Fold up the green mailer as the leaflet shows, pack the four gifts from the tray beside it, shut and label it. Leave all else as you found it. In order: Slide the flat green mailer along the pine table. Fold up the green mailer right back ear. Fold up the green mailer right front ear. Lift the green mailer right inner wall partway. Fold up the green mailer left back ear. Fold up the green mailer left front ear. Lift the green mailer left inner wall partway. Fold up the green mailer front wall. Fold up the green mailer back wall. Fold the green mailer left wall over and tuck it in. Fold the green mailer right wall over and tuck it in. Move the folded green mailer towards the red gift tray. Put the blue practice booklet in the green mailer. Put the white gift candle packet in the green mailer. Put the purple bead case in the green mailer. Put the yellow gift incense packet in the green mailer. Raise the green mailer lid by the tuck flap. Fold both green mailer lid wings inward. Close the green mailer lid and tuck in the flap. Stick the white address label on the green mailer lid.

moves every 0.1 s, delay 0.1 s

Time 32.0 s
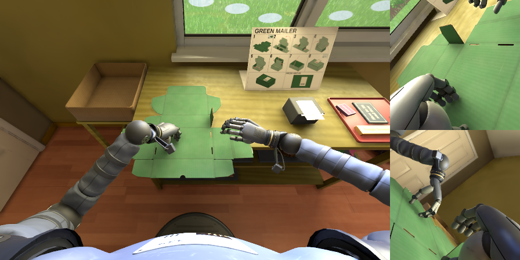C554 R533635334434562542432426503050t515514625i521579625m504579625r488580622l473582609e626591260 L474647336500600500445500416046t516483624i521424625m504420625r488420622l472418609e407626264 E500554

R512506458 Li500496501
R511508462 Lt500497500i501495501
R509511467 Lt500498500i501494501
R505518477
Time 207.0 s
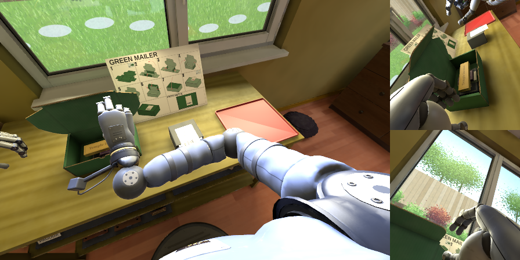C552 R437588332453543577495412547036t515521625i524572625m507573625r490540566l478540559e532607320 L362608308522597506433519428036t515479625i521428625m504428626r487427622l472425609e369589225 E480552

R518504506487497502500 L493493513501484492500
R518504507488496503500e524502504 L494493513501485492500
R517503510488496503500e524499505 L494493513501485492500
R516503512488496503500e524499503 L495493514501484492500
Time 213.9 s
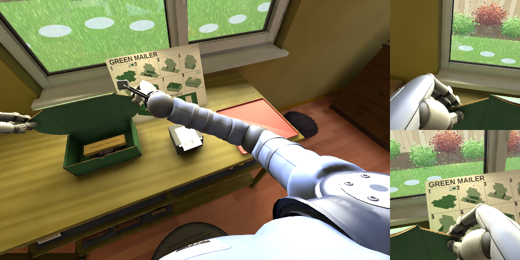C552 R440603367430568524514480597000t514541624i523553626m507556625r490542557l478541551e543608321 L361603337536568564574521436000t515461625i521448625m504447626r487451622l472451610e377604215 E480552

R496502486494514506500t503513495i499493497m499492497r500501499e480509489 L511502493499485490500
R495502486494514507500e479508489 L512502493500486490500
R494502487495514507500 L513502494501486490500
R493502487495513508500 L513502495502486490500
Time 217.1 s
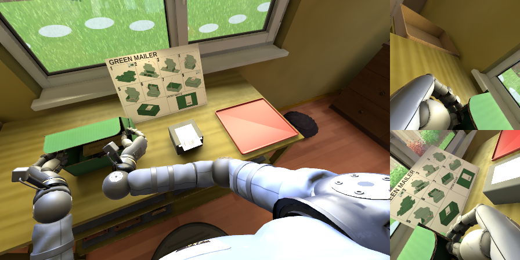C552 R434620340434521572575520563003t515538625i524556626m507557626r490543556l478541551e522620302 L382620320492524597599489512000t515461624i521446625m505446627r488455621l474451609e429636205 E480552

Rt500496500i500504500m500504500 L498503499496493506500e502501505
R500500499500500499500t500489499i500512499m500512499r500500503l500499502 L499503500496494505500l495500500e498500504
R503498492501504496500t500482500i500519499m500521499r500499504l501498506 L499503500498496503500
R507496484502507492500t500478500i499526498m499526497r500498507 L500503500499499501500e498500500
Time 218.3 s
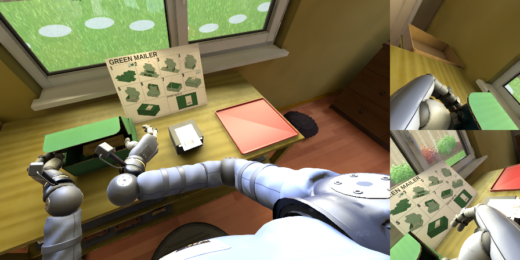C552 R448613335442547566572492569055t514512625i523582625m507582625r490541566l478539559e530622303 L381620319481527594598497521000t516460624i521447625m505447627r488455621l471450610e429636206 E480552

R507487507495488489500e512497508
R503487506495489488500
R500486506495489488500
R499486506495488489500
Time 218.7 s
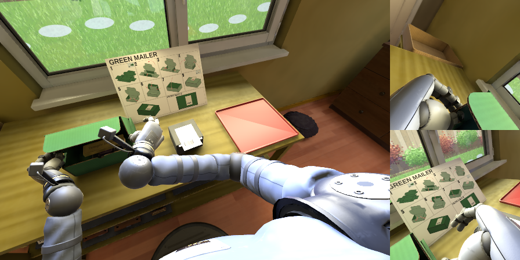C552 R450608337441562552557486581055t514512625i523582625m507582625r490540566l479539559e533619308 L381620319481527594598497521000t516460624i521447625m505447627r488455621l472451610e429636206 E480552

R498486505495488489500
R497486504495488488500e497484517 Lt503487495m500511494l500500499
R496486504495488488500e497479520
R496487505495488489500e497479519
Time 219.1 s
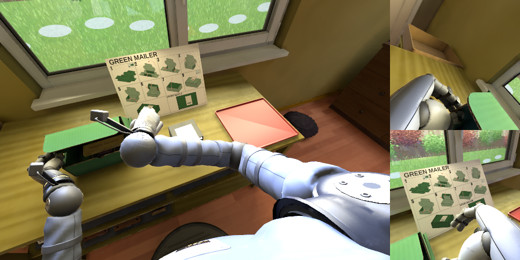C552 R449603338445576535537485591055t514512625i523582625m507582625r490540566l479539559e533612316 L381620319481527594598497521000t516460624i521447625m505447627r488455621l472451609e430636206 E480552

R496487505495488489500
R495487505495488488500
R493488504495489488500
R492489503495489488500e492477514
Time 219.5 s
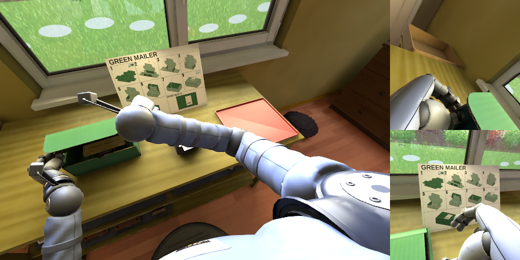C552 R447597340455587520518487598055t514512625i523582625m507582625r490540566l479539559e529604321 L381620319481527594598497521000t516460624i521447625m505447627r488455621l472451609e429636206 E480552

R491489502495488489500e494471518
R490491501495488489500e494469517
R487493500495488489500e491469514
R484494499495488489500e489469511
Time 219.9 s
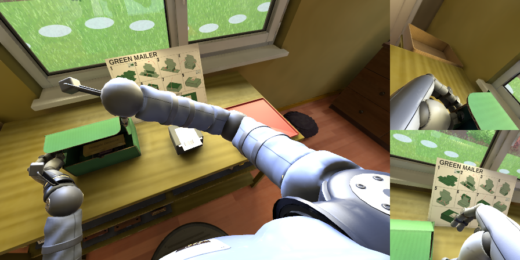C552 R444594340467594507500492600055t514512625i523582625m507582625r490540566l479539559e527594327 L381620319481527594598497521000t516460624i521447625m505447627r488455621l472451609e429636206 E480552

R481496498495488488500e486469509
R479498497495488488500e483469506
R477499495494488489500e482470503
R474500494494488489500e477469499
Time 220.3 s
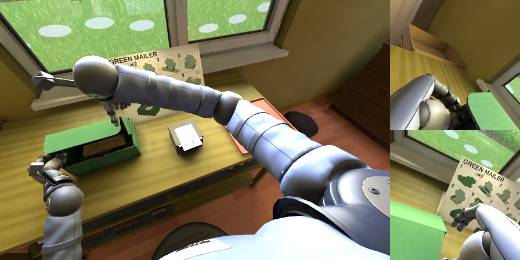C552 R434593337487599493479504598055t514512625i523582625m507582625r490540566l479539559e519577331 L381620319481527594598497521000t516461624i521447625m505447627r488455621l472451609e430636206 E480552

R469502492495488489500e472467495
R464503491496489489500e468464490
R459503489497492492500e464463484
R456504487498496496500e464465479 Li499504498l501500501
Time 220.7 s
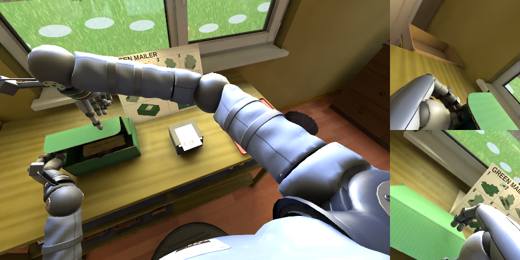C552 R419594333505599486465515592055t514512625i523582625m507582625r490540566l479539559e504561327 L381620319481527594598497521000t516461624i521447625m505447627r488455621l472451609e430636206 E480552

R461506489500498499500e468475478
R469509492503500501500e477484480 L500502501
R479514495505500503500e486494488
R487519498507500504500
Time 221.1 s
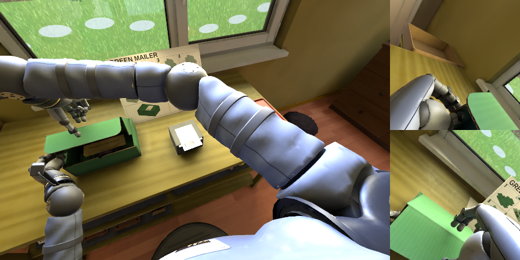C552 R406598329505599489463512592055t514512625i523582625m507582625r490540566l479539559e493554318 L381620319481527594598497521000t516461624i521447625m505447627r488455621l473451610e430636206 E480552

R492519500507500504500
R494517499505500503500
R497510499503500501500t501501500
hold
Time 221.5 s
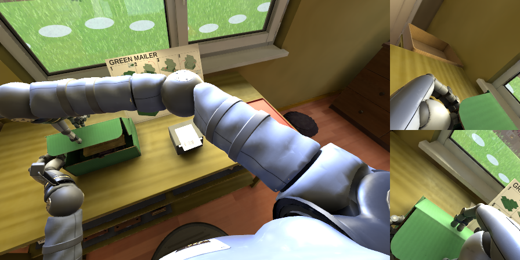C552 R403605329501600497463504593056t513511624i523582625m507582625r490540566l479539559e492557317 L381621319481527594598497521000t516460624i521447625m505447627r488455621l474451610e430636206 E480552

Rt503501500
hold
Rt503501500 Lt503490497i500503499m500509495l498500500
Rt503501500 Lt501497499i500501500m500503499l499500500
Rt503501500 Lt500501500i500499500m500499500r500499500l500499500
Rt503501500i501500500 Lt500502500i500498500m500498500r500497500l499498500
Rt503501500 Lt500503500i500497500m500497500r500496500l500496500
Lt500504500i500496500m500496500r500495500l500495500
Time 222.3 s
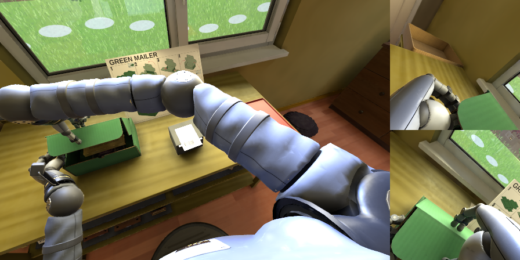C552 R403605329501600497463503593055t515511624i524582625m507582625r490540566l479539559e492557317 L381621319481528594598497520004t515463624i521444625m505444627r488452621l474449609e430636206 E480552

Lt500512500i500488500m500487499r499481502l500485500
Lt500511500i500488500m500487498r500483501l499485500
Ri500499500 Lt500509500m499491498r500488500l498485500
Lr501492499l499492500
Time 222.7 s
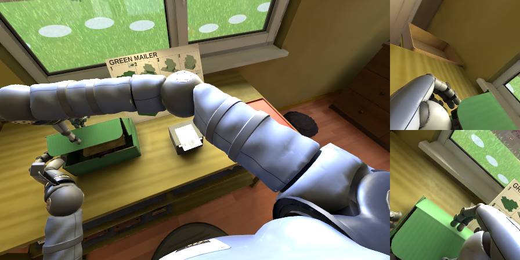C552 R403605329501600497463503593055t515511624i524582625m507582625r490540566l479539559e492557317 L381621319481528594598497520027t515474624i521432625m505431625r487435622l473433610e430636206 E480552

Lr500495500l499495500
Ri499499500
hold
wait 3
L500500498
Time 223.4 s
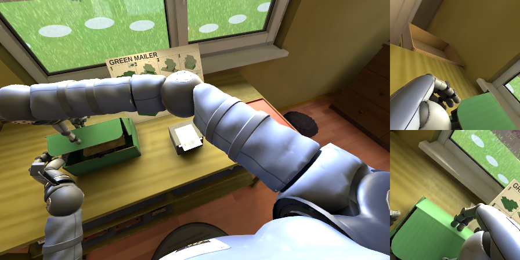C552 R403605329501600497463503593055t515511624i523582625m507582625r490540566l479539559e492557317 L381621319481528594598497520030t515476624i521431625m504431625r487431622l472428609e430636206 E480552

Rt501502500 L502499491
L505497483
L506495479
L504495478e500496478
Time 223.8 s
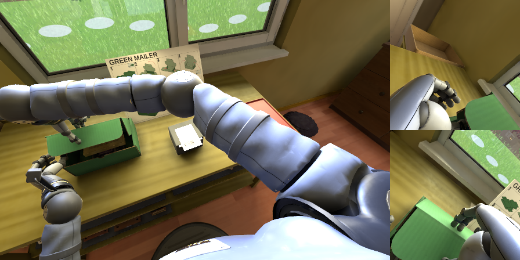C552 R403605329501600497463503593055t515512624i523582625m507582625r490540566l479539559e492557317 L383619313481528594598497520030t515476624i521431625m504431625r487431622l472428609e432635200 E480552

L496496483498504501500
L487496488495508502500
L478495491493511503500
L474494493493514503500
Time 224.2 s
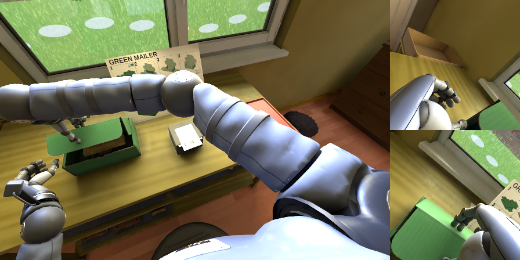C552 R403605329501600497463503593055t515512624i523582625m507582625r490540566l479539559e492557317 L378617307490533594599501510030t515476624i521431625m504431625r487431622l472428609e419629189 E480552

Ri501500499 L473494495492515503500e440459475
L473495499492514504500e442454481
Ri501500500 L475496506492514504500e446453491
L476498512492515503500
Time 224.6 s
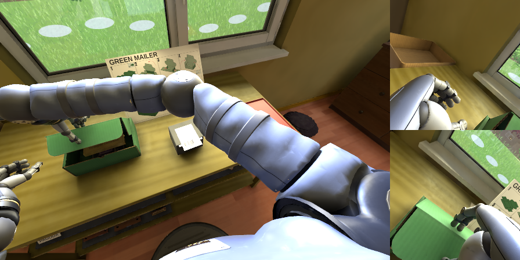C552 R403605329501600497463503593055t515512624i524582625m507582625r490540566l479539559e492557317 L367616307509544589599506487030t515476624i521431625m504431625r487430622l472428609e393610182 E480552

Ri499500500 L478500520492515503500
Ri499500500 L479501526492514504500
L480501529492514504500
L481502529492514503500
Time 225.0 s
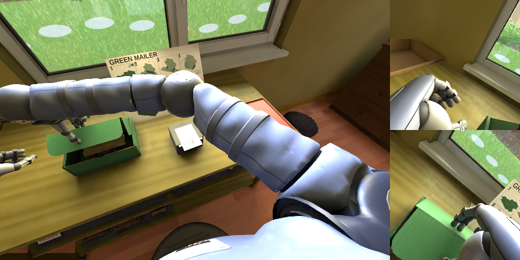C552 R403605329501600497463503593055t515512624i524582625m507582625r490540566l479539559e492557317 L359617317526555579593508464030t515476624i521431625m504431625r487430622l472428609e374589190 E480552

L481502527492513503500e476468532
L481502525492511503500e486484530
L484503526493511503500e492497532
L488504530493512503500e496508537
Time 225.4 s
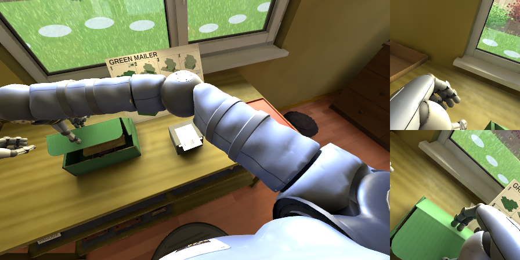C552 R403605329501600497463503593055t515512624i523582625m507582625r490540566l479539559e492557317 L351618328537565567584507447030t515476624i521431625m504431625r487430622l472428609e366580204 E480552

L494507535493513503500e501519544
L502510540493514503500
L510513543493513503500
L516514543494511503500
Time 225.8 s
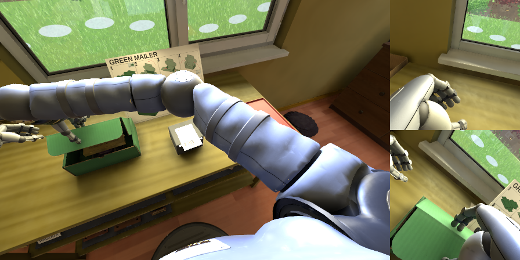C552 R403605329501600497463503593055t515512624i523582625m507582625r490540566l479539559e492557317 L351622344546573551572503430030t515476624i521431625m504431625r487430622l472428609e368589226 E480552

L520515540495509503500
Rt501501500 L521516539496507503500
L520515535497507503500
L521514526497505502500
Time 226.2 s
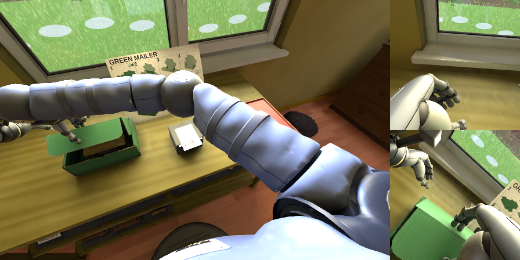C552 R403605329501600497463503593055t515512624i523582625m507582625r490540566l479539559e492557317 L360629361549578540562501421030t515476624i521431625m504431625r487430622l472428609e375593246 E480552

L522513517498503501500
L523513507
L523512500
L521511497500500500500
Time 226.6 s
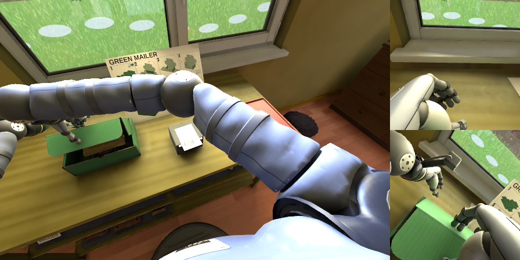C552 R403605329501600497463503593056t515512624i523582625m507582625r490540566l479539559e492557317 L369635365550579537560500420030t515476624i521431625m504431625r487430622l472428609e378594250 E480552

Rt500502500 L518508495
Rt500502500 L512505493
Rt500502501 L506502492
L503500495
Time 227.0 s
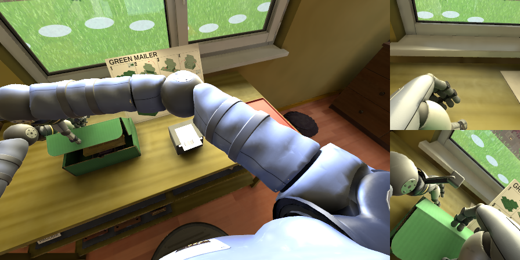C552 R403605329501600497463504593056t515511624i523582625m507582625r490540566l479539559e492557317 L376637363549579537560500420028t516474624i521431625m504431625r487430622l472428609e378597246 E480552

hold
L501500499
Lt499503500
R500502500502500501500
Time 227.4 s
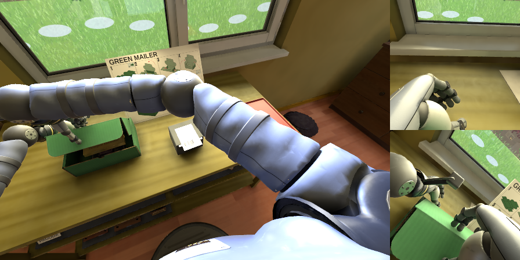C552 R403605329502600497463504593056t515511625i523582625m507582625r490540566l479539559e492557317 L376637362550579537559500420027t515473624i521431625m504431625r487430622l472428609e378597245 E480552

R502507498509500504500t501503499 Lt499504500
R503512497514500506500 Lt499505501
R503515498516500506500
R501518499515500506500e501519500 Lt499505501
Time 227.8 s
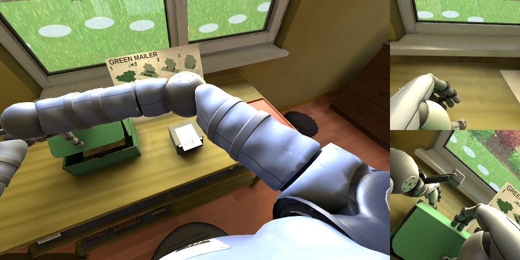C552 R403609329494599514463484592054t516513624i523582625m507582625r490540566l479539559e494559319 L376637362550579536559500420029t515475624i521431625m504431625r487430622l472428609e378597245 E480552

R500521501513500505500t500501500e501528498
R500523502512500505500e502529497
R501523500514500505500e501528495 Lt500504500
R502521497515500505500t500501500e500528493
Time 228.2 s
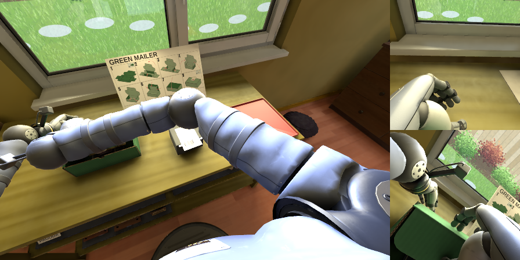C552 R403617329487593533465464587056t515511624i523582625m507582625r490540566l479539559e495571318 L376637362550579537559500420029t515475625i521431625m504431625r487430622l472428609e378597245 E480552

R503519494514500506500e502528493 Lt500505500
R504515494512500506500t500503500e501524493
R503509497508500503500e500514495
Rt500504500
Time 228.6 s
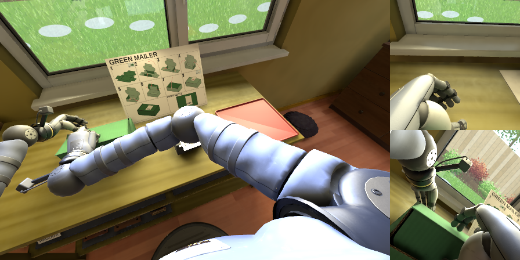C552 R404623327480586548468448579057t515510624i523582625m507582625r490540566l479539559e495580315 L376637362550579536559500420030t515476624i521431625m504431625r487430622l472428609e378597245 E480552

hold
Rt500505500
R501501501498501499500t500505501
R501499500492501497500r499501500e503506500
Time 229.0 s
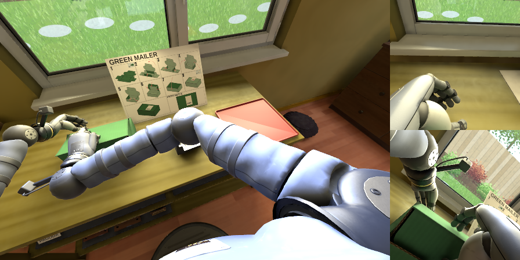C552 R404623327481586547468449580056t515511624i523582625m507582625r490540566l479539559e495580315 L376637362550579536559500420030t515476624i521431625m504431625r487430622l472428609e378597245 E480552

R502498499487500495500e505509501
R502499498485500494500t501504500
R502501497485500494500t501502500m499500500
R502505497484500494500t500502499i500497500m499497500r501500500e499495502
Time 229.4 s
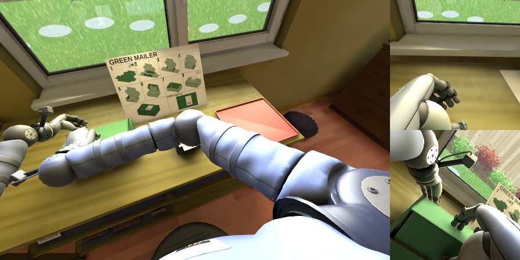C552 R405622325489595528465469588054t515515625i524584625m507585625r489541566l479539559e496582315 L376637362550579536559500420032t515478624i521431625m504431625r487430622l472428609e378597245 E480552

R501509497484500494500t500497499i500498500m500497500 Lt500502500
R501512498487500495500m500496500
R502514498491500496500t500497500m500495500 Lt500501500
R501513498495500497500
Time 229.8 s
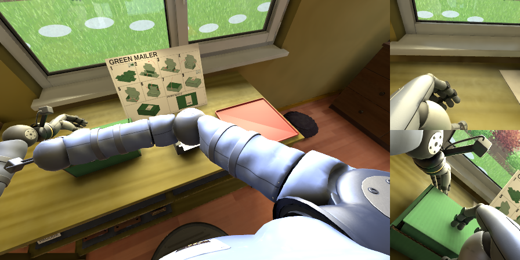C552 R405626324496599511463489592056t515512624i524582625m507585625r490541566l479539559e496582315 L376637362550579536559500420032t515478624i521431625m504431625r487430622l472428609e378597245 E480552

R501511497497500499500m499494500
R501507498 Lt500500501
Lt500499500
Rm500495500
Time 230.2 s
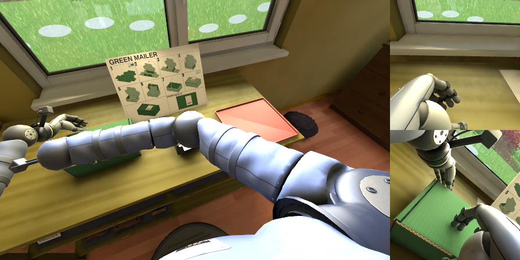C552 R405629323496600509463490592056t515512624i524582625m506583625r490541566l479539559e496583315 L376637362550579536559500420031t515477625i521431625m504431625r487430622l472428609e378597245 E480552

hold
R502500499t500506500i500494500m500493500 L498498501t500494500i500504500m500504500r500505500l500505500
R507492497t500512500i500488500m500488500 L492491502
R513483495500500500500t500512500i500488500m500488500 L487482503i500504500m500504500r500505500l500505500
R520476494502499501500t500501500i500499500m500499500e515491516 L482473501t500495500i500504500m500504500r500505500l500506500e492484503
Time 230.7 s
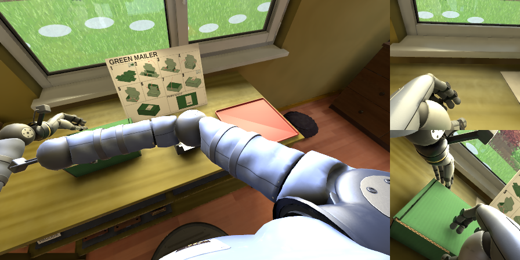C552 R409625322496600509463491592036t515521624i524572625m506572625r491541566l479539559e498582317 L373633363550579537559500420022t515471625i521435625m504435625r487435622l472433610e377596246 E480552

R526477495504497503500t500505499i500498499m500498499r500500499l500500499e522487522 L481468497t500495500i500504500m500504500r500505500l500506500
R531486499508494505500t500503500i500498500m500498500r499500500l500499500e531491525 L484465492500501501500t500495500i500504500m500504500r500505500l500506500
R535495501511492507500t500503500 L490469487501502502500t500495500i500504500m500504500r500506500l500506500
R535500502512492508500t500499500i500501500m500501500l500500501 L500477483502504503500t500495500i500504500m500504500r500505500l500506500
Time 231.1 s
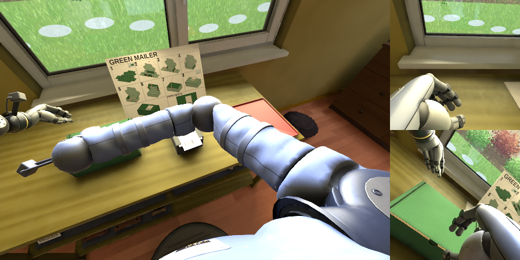C552 R421618322487597520457477587030t515525624i524569625m506569625r490540566l479539559e511579327 L366619360549579536558501419011t515466625i521440625m504439625r487441622l472440610e372589243 E480552

R535502502512492508500t500506499i500498500m500498500r500500499l500501499 L511486478503507504500t500495500i500505500m500505500r500506500l500506500
R534502502513492508500t499500500i500501500m500500501r501500500l500501500e539501515 L521493472505510505500t500495500i500505500m500505500r500506500l500505500
R534503503513492508500t500505500i500497500m500497500r500500499l500500499e539499513 L526497468506512506500t500495500i500505500m500505500
R534503503512492508500t500498501i500501500m500499500l501500500e541500511 L527498469505512506500t500495500i500505500m500505500
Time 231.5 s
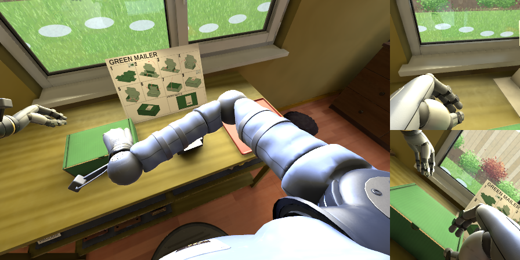C552 R436619323471589536451454574028t515526624i524569625m506569625r490540565l478539559e529580334 L374616348547581535546511412000t515460625i521445625m504445625r487448622l472446610e368588230 E480552

R536503503512492508500i500499501r500500501l500500501e542501508 L524498473505510506500t500498499i500502500m499500500
R539503502513492508500e544501505 L518498480504508504500t500493498i500503499m500501500
R542504501513494508500t500499500i500499500r500500501e545503502 L512499487502505502500t501488496i500506498m500502499
R545506498512496508500e543504499 Lt501485495i499508497m501504499
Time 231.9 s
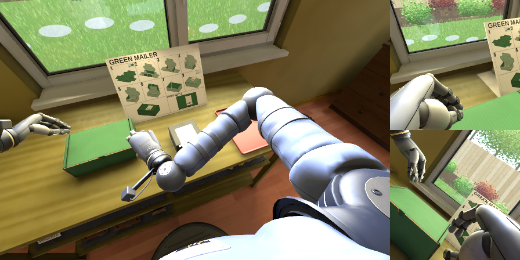C552 R453620325456576548450435558028t515525625i524568626m506568625r490540566l478539560e548581336 L382615338546582534534519408000t515456624i521447626m504447625r487449622l472447610e366585219 E480552

R547507496511499507500e540508495 L501501499500501500500t500496499i500503499m500501500
R546507494509502506500e539515490
R545507492507505505500e544525482
R545508491506506505500e549531473
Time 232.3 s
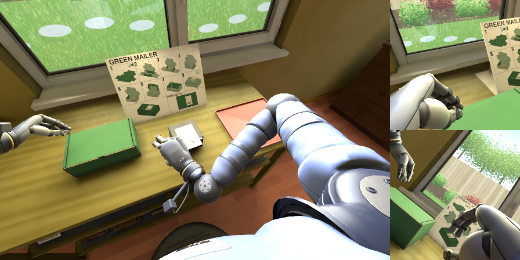C552 R473622322451564559458423549028t515525624i524568625m506568625r490540566l478539560e567588331 L382615338546582534534519408000t515456624i522446626m504448625r487449622l472447610e367585219 E480552

R546508490506507505500e548527470
R546508490506507504500e545520469
R543508491506506504500e543514468
R539508492506506504500e536508471
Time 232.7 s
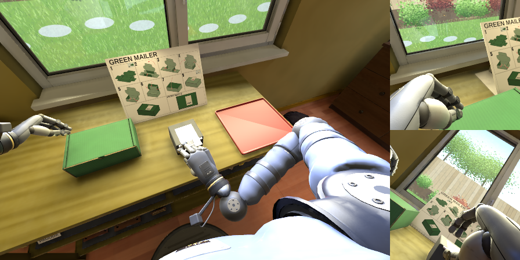C552 R493625318453556569468417546028t515525624i524568625m506568625r490540566l478539560e588597318 L382615338546582534534519408000t515456624i522446626m504448625r487449622l472447610e366585219 E480552

R532508495505506504500e526506475
R519510501503508502500e512511482
R507512508501510501500
R498512512501510500500
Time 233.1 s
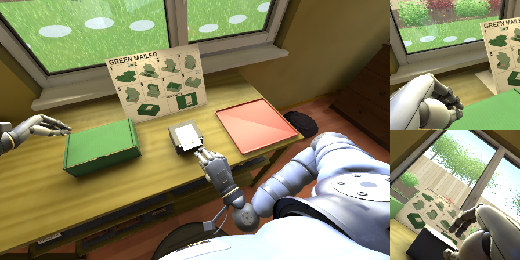C552 R503630319460550577477414545028t515525624i524568625m506568625r490540566l478539560e594601310 L382615338546582534534519408000t515456624i522446626m504448625r487449622l472447610e366585219 E480552

R494510511500508500500e488515496
Re495509495
R500501501500502500500
hold
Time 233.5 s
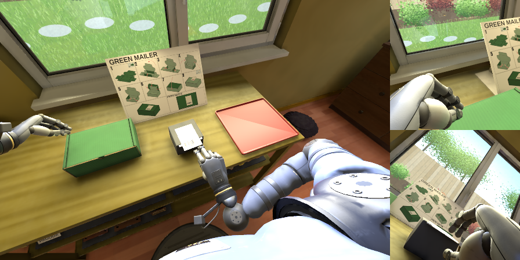C552 R502632322466550580481413546028t515525624i524568625m506568625r490540566l478539560e591605309 L382615338546582534534519408000t515456624i522446626m504448625r487449622l472447610e366585219 E480552

hold
R497500506500499500500
R494500512
R493500514500499500500
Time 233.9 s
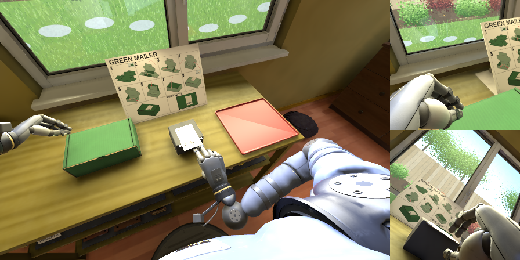C552 R501632325466550580480413546028t515525624i524568625m506568625r490540566l478539560e591605309 L382615338546582534534519408000t515456624i522446626m504448625r487449622l472447610e366585219 E480552

R493500514
R494500515
R494500514
R494499513
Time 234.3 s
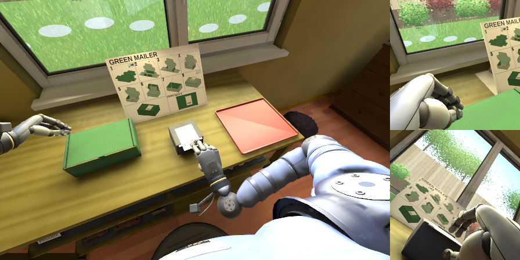C552 R498633330465550579480413546028t515525624i524568625m506568625r490540566l478539560e590604311 L382615338546582534534519408000t515456624i522446626m504448625r487449622l472447610e366585219 E480552

R495500511e496496506
R497500506 Lt500497498
hold
hold
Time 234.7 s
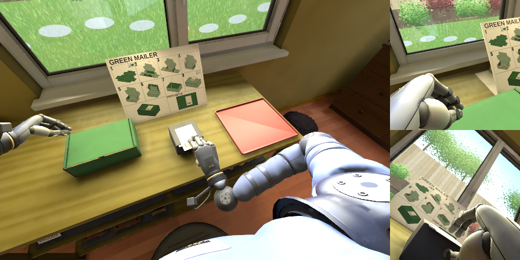C552 R496633334465550579480413546028t515525624i524568625m506568625r490540566l478539560e589603313 L382615338546582534534519408000t515456624i522447626m504448625r487449622l472447610e367585219 E480552

hold
Rt500504500i500496500m500496500
Rt500505500i500495500m500495500
Rt500505500
Rt500505500i500495500m500495500
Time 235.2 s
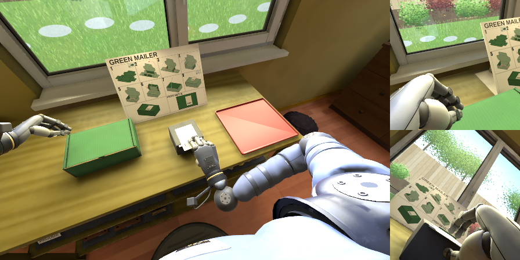C552 R496633334465550579480413546020t515529624i524564625m506564625r490540566l478539560e589603313 L382615338546582534534519408000t514456624i522447626m504448625r487449622l472447610e367585219 E480552

Rt500504500i500495500m500495500 Lt501496499
Rt500504500i500495500m500495500
Rt500505500i500495500m500495500
Rt500505500i500495500m500495500
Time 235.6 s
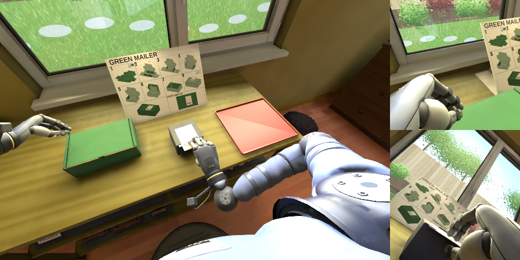C552 R496633334465550579480413546010t515534624i524559625m506559625r490540566l478539560e589603313 L382615338546582534534519408000t515456624i522447626m504448625r487449622l472447610e367585219 E480552

Rt500505500i500495500m500495500
Rt500505500i500500499m500500499
Rt500505500i500501499m500501499
Rt500502499i499496499m500497499
